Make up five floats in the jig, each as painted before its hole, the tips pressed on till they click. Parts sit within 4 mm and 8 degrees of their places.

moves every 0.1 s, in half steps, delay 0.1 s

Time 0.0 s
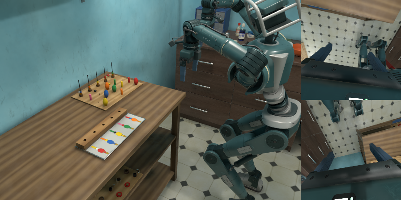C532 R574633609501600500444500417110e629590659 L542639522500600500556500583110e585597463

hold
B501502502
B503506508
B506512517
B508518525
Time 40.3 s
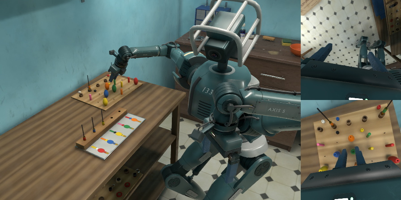C532 R442684603459587527554499584025e530648621 L543639383500600500468500595110e616597382

R491510614500512500500e520508503
R490510613501510502500e511502502
R488510611501508502500e503500500
R490510607500508500500e497498500
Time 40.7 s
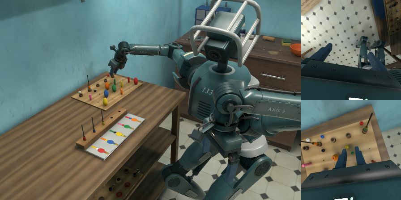C532 R439687628461587530560499580025e534649621 L543639383500600500468500595110e616598382

R491508592500506500500e492496499
R493504568503504500500e492496499
R496502538e494498499
R496500515e494502499
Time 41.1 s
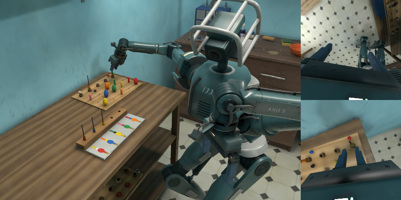C532 R438688646463587532563499577025e533649621 L543639383500600500468500595110e616597382

hold
hold
hold
hold
R495512504
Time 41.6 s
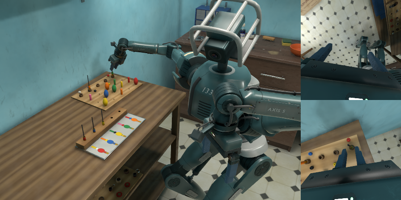C532 R438688647463587532563499577025e532649621 L543639383500600500468500595110e616598382

R490524510
R485534514
R484538512
R487530510
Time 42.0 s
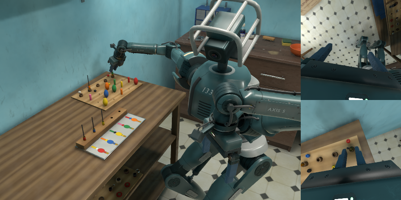C532 R435694649463587532563499577025e530648620 L543639383500600500468500595110e616598382

R492516506
R497506502
hold
hold
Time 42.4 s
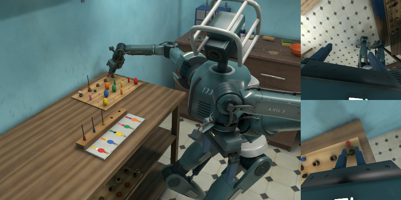C532 R434697650463587532563499577025e529647620 L543639383500600500468500595110e616598382

R500500500500500500474
hold
hold
hold
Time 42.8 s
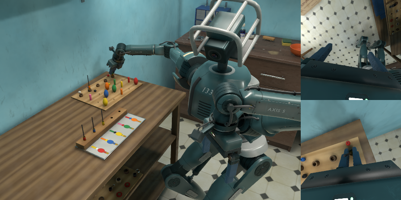C532 R434697650463587532563499577011e529647620 L543639383500600500468500595110e616598382

hold
hold
R502484499
R502468499
R500452497
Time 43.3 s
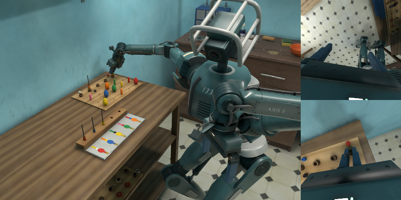C532 R434695650462587532563499577010e529647620 L543639383500600500468500595110e616598382

R501444494
R502446486500498500500
R503454478500496500500
R505462466500496500500
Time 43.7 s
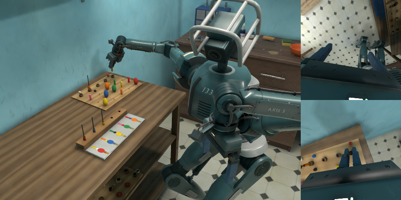C532 R434684648462587532562499578010e529647620 L543639383500600500468500595110e616598382

R505468456500496500500
R508478444500496500500e507512500
R509486436500494500500
R509494426500492500500
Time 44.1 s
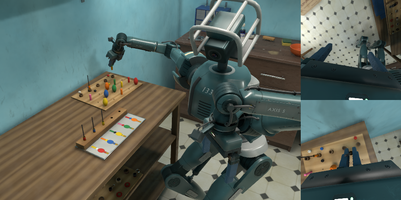C532 R436678635460587530559499580010e531648621 L543639383500600500468500595110e616597382

R511500414499492498500
R512504403497490500500
R515506396497488500500
R516508391500488500500
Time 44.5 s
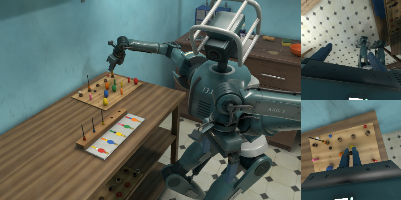C532 R438678618459587527554499584010e532648621 L543639383500600500468500595110e617597382

R516508388500488500500e489498498
R514506389499486498500e476498495
R514506389499486498500
R514506389500486500500
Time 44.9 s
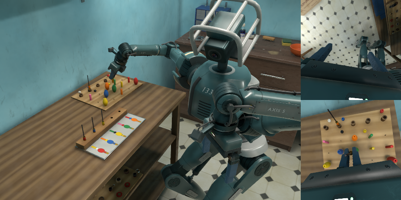C532 R442679594457587523546499589010e529647620 L543639383500600500468500595110e616597382

R514508389500486500500
R514506392497486500500
R516506391497486500500
R516506388500488500500
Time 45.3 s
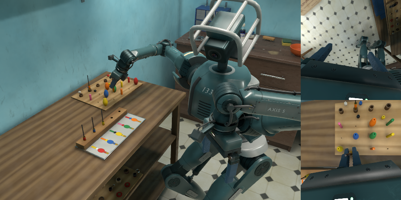C532 R445681571454587519537499593010e520642618 L543639383500600500468500595110e616597382

R514506389500488500500
R516508391500488500500
R517508392499488498500e422462443
R513512398499490498500e426464441
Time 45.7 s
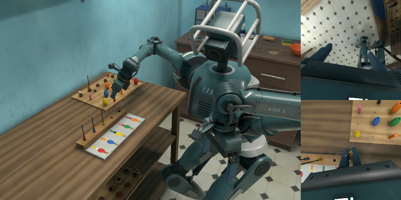C532 R449682547453587515529499596010e504636610 L543639383500600500468500595110e616597382

R512514406498492501500e432470436
R512522423498494501500
R508524441500496500500
R504524465
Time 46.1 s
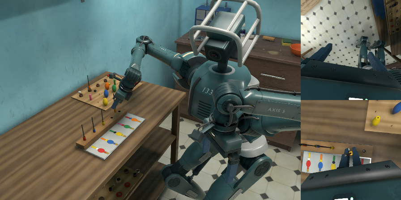C532 R451686529452587513524499597010e489629597 L543639383500600500468500595110e616598382

R502522483499498498500
hold
R500504500
hold
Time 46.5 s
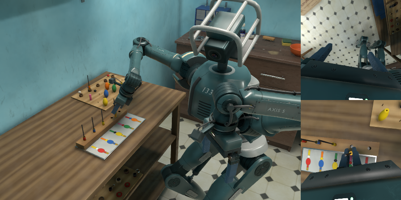C532 R452690525452587512523499597010e486630592 L543639383500600500468500595110e616598382

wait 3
R490500503
R478500507
R476502508
R478502507
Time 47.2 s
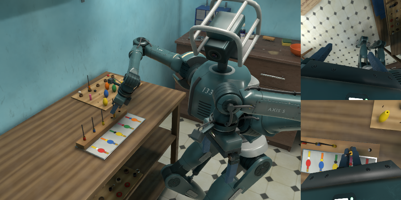C532 R449690526452587512523499597010e486630593 L543639383500600500468500595110e616598382

R486504505
R494506502
R497508500
R499512498
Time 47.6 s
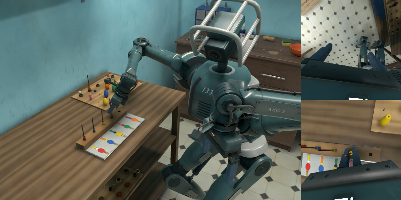C532 R446691527452587512523499597010e486631593 L543639383500600500468500595110e616598382

R500518500
R501522502
R500524500
R500520500
